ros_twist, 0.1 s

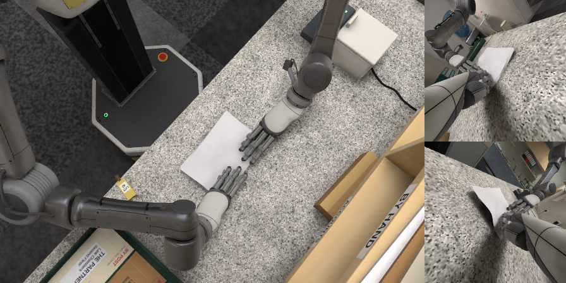R 607 -193 -14, 24 12 -96, -29 96 4, 40, tips 30 104 101, 29 155 105, 5 166 110, -19 156 105. L 589 64 -14, 24 -9 -97, 20 98 -4, 39, tips 30 -104 101, 29 -154 105, 5 -166 110, -19 -156 105. Camera 623 -233 953, -15 17 -97, 75 66 -1

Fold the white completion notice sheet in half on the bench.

right_twist: {linear: {x: -0.005, y: -0.006, z: 0.014}, angular: {x: 0.00, y: 0.00, z: 0.00}}
right_gripper: {position: 0.043}
right_thumb: {thumb_x: 0.000, thumb_y: 0.000, thumb_z: 0.000}
right_index: {index_x: 0.000, index_y: -0.011, index_z: 0.011}
right_middle: {middle_x: 0.000, middle_y: 0.000, middle_z: 0.000}
right_ring: {ring_x: 0.000, ring_y: 0.000, ring_z: 0.000}
left_twist: {linear: {x: 0.006, y: 0.005, z: 0.017}, angular: {x: 0.00, y: 0.00, z: 0.00}}
left_gripper: {position: 0.044}
left_thumb: {thumb_x: 0.000, thumb_y: 0.000, thumb_z: 0.000}
left_index: {index_x: -0.003, index_y: -0.010, index_z: -0.012}
left_middle: {middle_x: 0.000, middle_y: 0.000, middle_z: 0.000}
left_ring: {ring_x: 0.000, ring_y: 0.000, ring_z: 0.000}
